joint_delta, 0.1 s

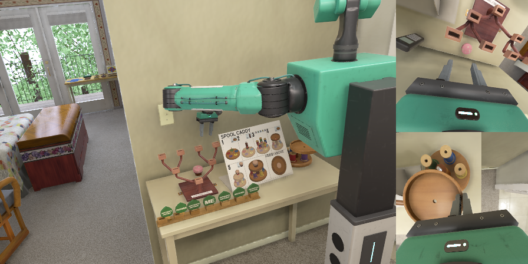R joints 19 43 -43 121 -149 85 39, 490 -215 143, 34 7 -94, 22 -98 1, 5. L joints 86 52 -101 90 -98 83 -125, 618 376 243, -4 16 -99, -26 95 17, 46. Torso joints 787. Base. Camera -795 676 849, 91 -17 -38, -21 -97 -9

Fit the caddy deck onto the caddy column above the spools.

R500500500499500499500495 L477517479467486455453500 B500500500
